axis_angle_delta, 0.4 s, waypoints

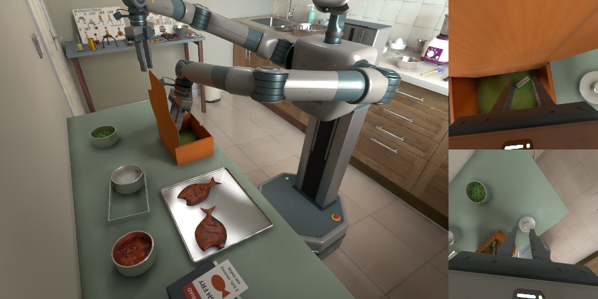R 677 -438 1113, 0 0 -100, -81 -59 0, 34. L 687 -210 909, 34 -3 -94, -8 -100 0, 48. Base. Camera 990 654 1477, -44 -67 -60, -84 55 0

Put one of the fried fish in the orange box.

right position: 0.0 0.0 0.0; rotation: -0.83 0.56 -0.03 0.1
left position: 0.0 0.0 -2.0; rotation: 0.31 0.84 -0.44 0.1; gripper: 5.8
base: 0.0 0.0 0.0
